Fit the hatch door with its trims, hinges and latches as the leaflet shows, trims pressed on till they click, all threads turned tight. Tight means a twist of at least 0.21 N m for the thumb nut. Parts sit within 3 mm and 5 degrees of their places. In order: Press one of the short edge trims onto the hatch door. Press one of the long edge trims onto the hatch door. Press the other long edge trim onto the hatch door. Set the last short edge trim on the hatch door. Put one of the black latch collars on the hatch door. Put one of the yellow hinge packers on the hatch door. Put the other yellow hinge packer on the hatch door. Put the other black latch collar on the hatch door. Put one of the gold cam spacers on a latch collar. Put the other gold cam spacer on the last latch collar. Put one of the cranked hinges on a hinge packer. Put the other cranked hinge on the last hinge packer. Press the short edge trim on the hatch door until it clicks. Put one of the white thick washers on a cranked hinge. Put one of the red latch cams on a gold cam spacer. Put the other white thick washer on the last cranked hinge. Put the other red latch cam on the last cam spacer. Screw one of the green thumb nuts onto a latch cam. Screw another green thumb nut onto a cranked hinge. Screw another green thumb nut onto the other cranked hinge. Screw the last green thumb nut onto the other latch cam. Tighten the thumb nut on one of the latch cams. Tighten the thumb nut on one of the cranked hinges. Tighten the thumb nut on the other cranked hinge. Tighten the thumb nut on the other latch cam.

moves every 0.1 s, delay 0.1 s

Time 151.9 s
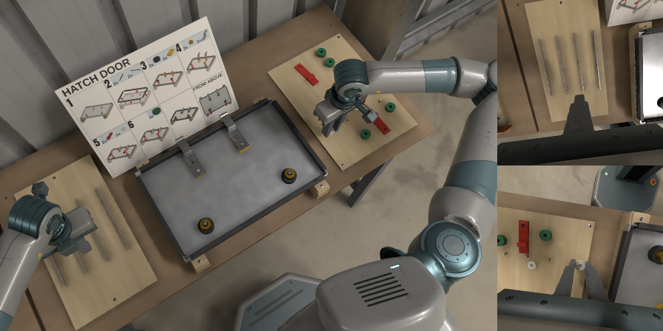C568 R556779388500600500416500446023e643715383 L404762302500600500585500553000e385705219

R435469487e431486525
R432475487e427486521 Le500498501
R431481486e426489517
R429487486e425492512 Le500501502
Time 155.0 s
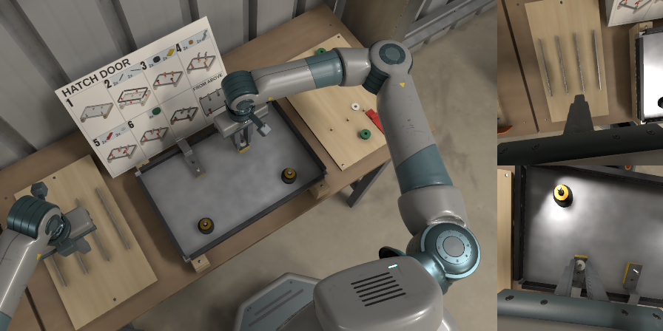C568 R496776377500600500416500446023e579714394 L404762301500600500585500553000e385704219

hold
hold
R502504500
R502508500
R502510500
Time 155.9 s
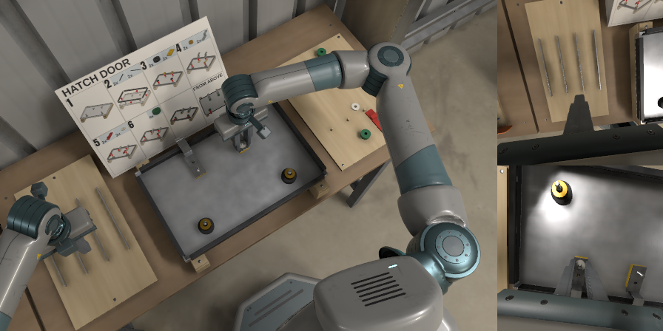C568 R496780377500600500416500446023e579716394 L404762301500600500585500553000e385704219

hold
R502499500500500500512
hold
hold
R501499500
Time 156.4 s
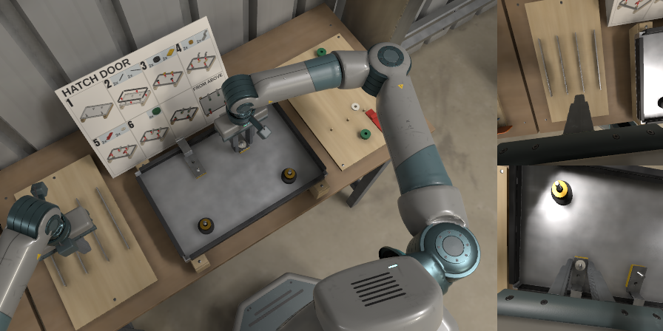C568 R496780377500600500416500446035e579716394 L404762301500600500585500553000e385704219

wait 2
R504485503
R509472510
R520466526500499501500
R532470543500498500503
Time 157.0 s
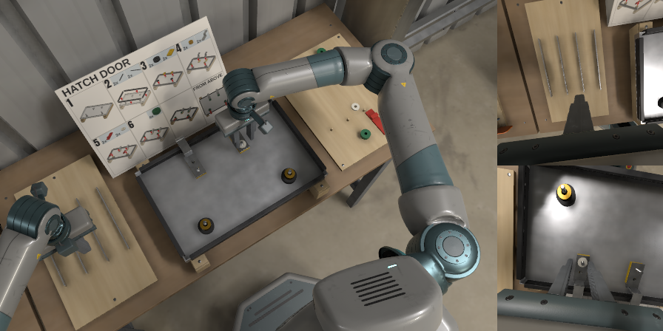C568 R498773381500600500416500446035e582712395 L404762301500600500585500553000e385704219

R541480556500497500500
R545488562500496500500e542493501
R546495563500496500500e543495499
R547500564500496500500
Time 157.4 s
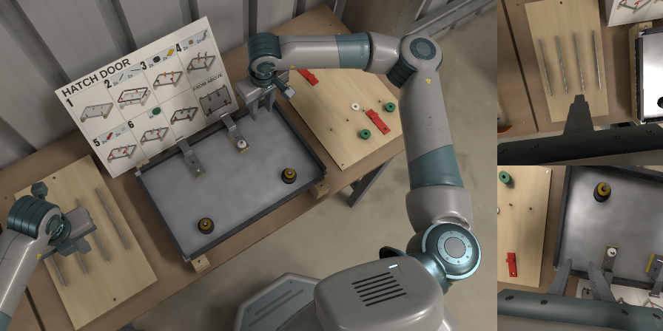C568 R513768401500600500418500442038e597709395 L404762302500600500585500553000e385704219

R547504564500497500500
R547507564501497500503
R546512563501497500500
R545516561501496500500
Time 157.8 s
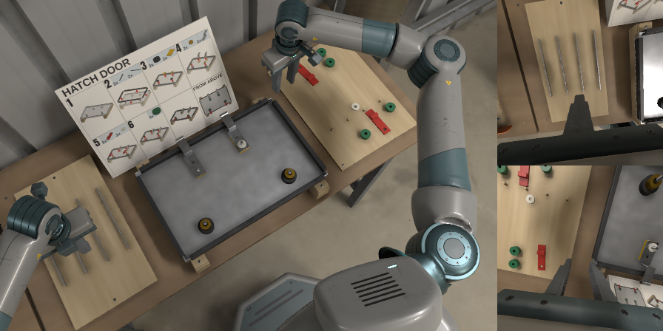C568 R529770423499600499421499439041e609710394 L404762302500600500585500553000e385705219

R541520556501496500500
R537524549
R527528537501498499500
R518528524
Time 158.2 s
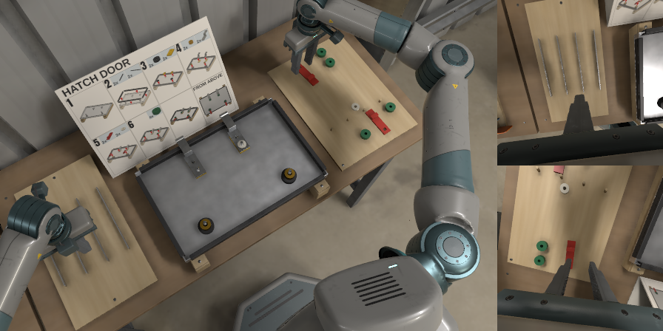C568 R541777440499600499423499437041e612713394 L404762302500600500585500553000e385705219

R509520512
hold
hold
hold
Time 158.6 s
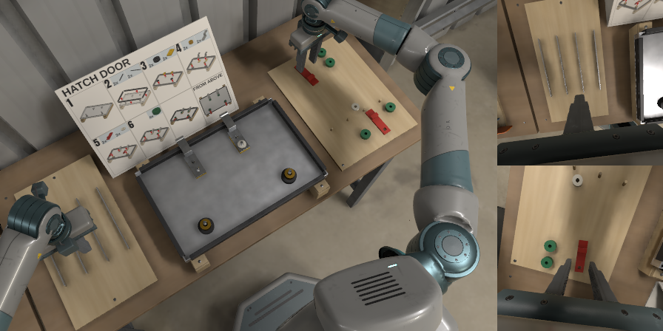C568 R544783445500600500423500436041e612716393 L404762302500600500585500553000e385705219

hold
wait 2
R499499498
hold
hold
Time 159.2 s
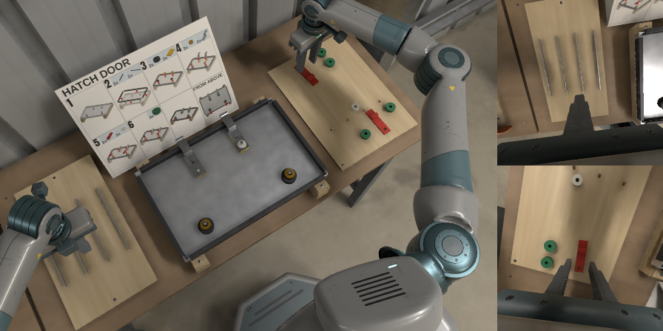C568 R544783445500600500423500436041e612716393 L404762302500600500585500553000e385705219

hold
hold
R501508499
R501516499500499501500
R501521499
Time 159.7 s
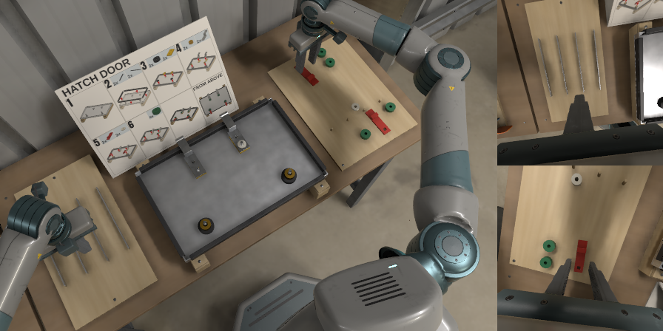C568 R544786444500600500423500436041e612717393 L404762302500600500585500553000e385705219

R501519500
R501515499
R501511499
R501506499
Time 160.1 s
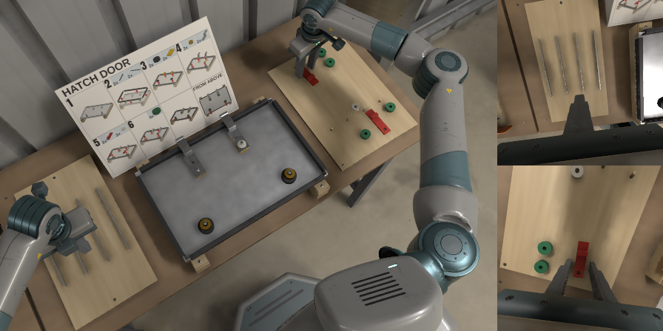C568 R544792444500600500424499435041e612720393 L404762302500600500585500553000e385705219

hold
hold
R500499499500500500460
hold
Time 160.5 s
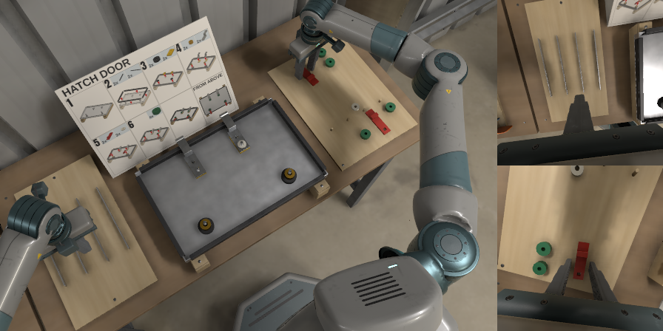C568 R544793444500600500424500435023e612721393 L404762302500600500585500553000e385705219

hold
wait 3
R499489489500501500500
R498479476
R495471458501502500500e515486498
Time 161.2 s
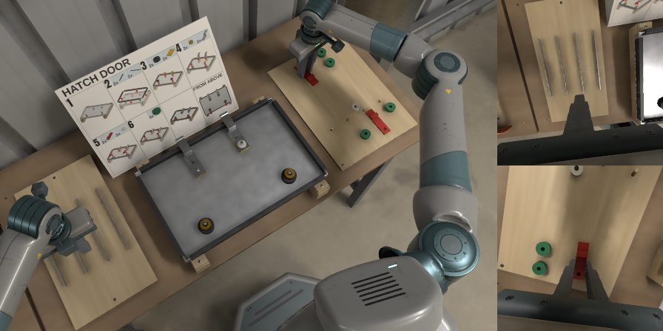C568 R543792444500600500424500436023e613721393 L404762302500600500585500553000e385705219

R494469443500502500500e518484497
R492471433499502500500e518487496
R492474428499502500500
R491476426499502500500
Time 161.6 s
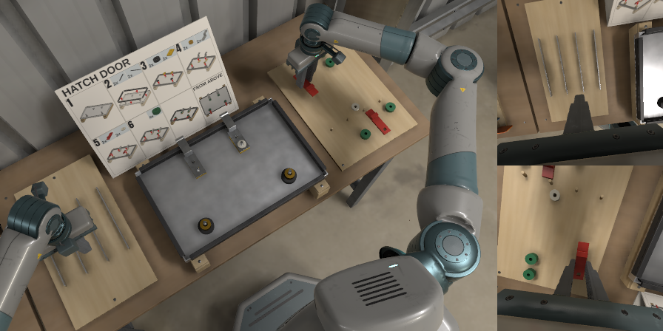C568 R541781424500600501422500437023e621715391 L404762301500600500585500553000e385704219

R491478425499503500500
R491480424
R491481424498503500500
R490482424e485491505
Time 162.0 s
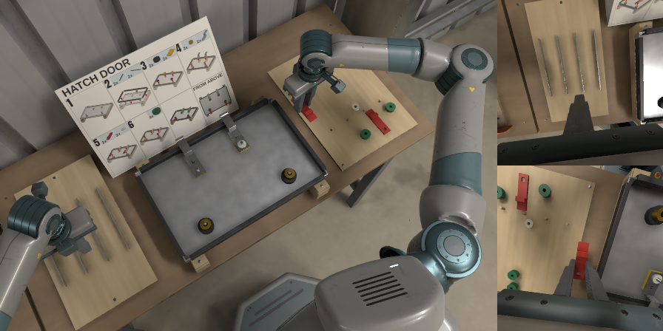C568 R538775401499600502420500440023e623713391 L404762302500600500585500553000e385704219

R490484424498503499500e479491506
R490486424499503499500e472490506 Le500500503
R491488425e468490507
R492492432499502500500 L501499499
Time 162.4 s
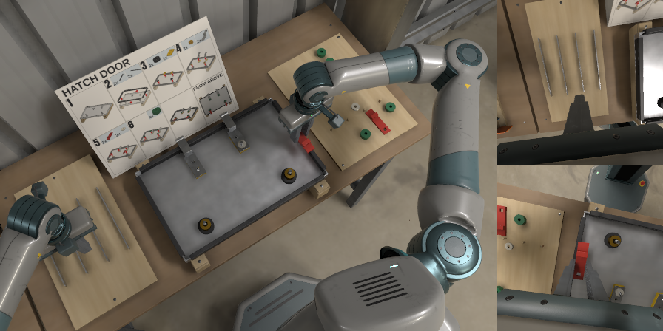C568 R534769376500600501418500442023e617710393 L404762302500600500585500553000e385704219

R493496440
R495503454499502500500
R497507466
R499507481
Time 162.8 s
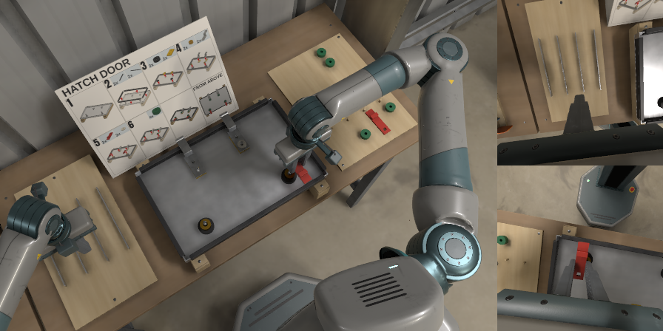C568 R531768355500600501417500444023e605708395 L404762301500600500585500553000e385704219

R500503491
R500500497499500500500
hold
hold
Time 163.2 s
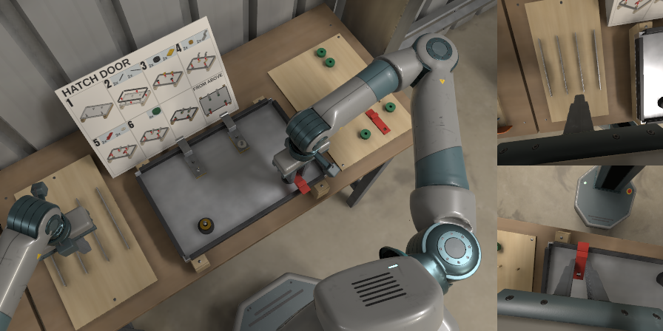C568 R530770350500600500417500445023e602709395 L404762301500600500585500553000e385704219

R501500500
R502501500
R502502500
R502503499
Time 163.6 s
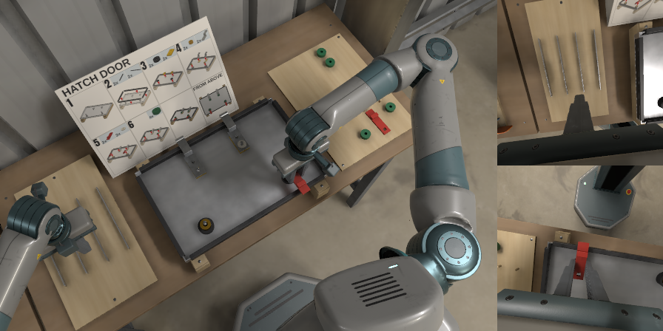C568 R530770350500600500417500445023e602709395 L404762301500600500585500553000e385704219

R501505499
R501505499
R501504500
hold
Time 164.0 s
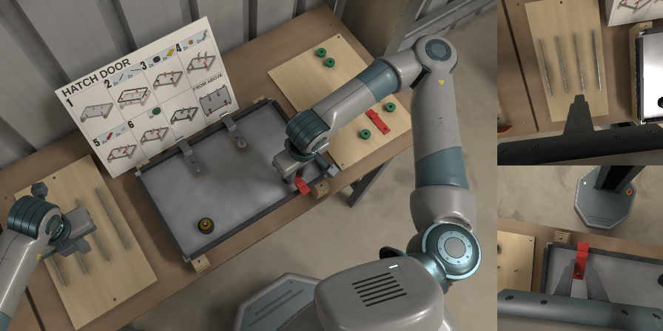C568 R530772350500600500417500445023e602711395 L404762301500600500585500553000e385704219

hold
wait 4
R502499500
hold
hold
